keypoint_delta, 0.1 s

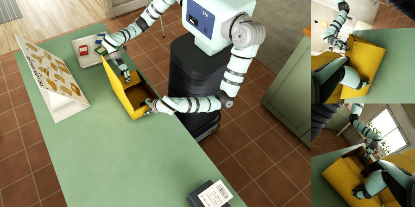R -175 893 776, 4 96 -27, 53 -25 -81, 44, tips 13 12 104, 18 68 105, 3 68 105. L -66 931 583, -44 89 -15, 49 9 -87, 5, tips 11 -32 103, 18 -49 105, 4 -50 105. Base. Camera 1775, -1 83 56, 100 1 0

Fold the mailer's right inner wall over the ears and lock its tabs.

R508504497489493491471509520t500506499i500496500m500497500 L500501500496500505501501497t500491497i500504499m500502499 B500500500
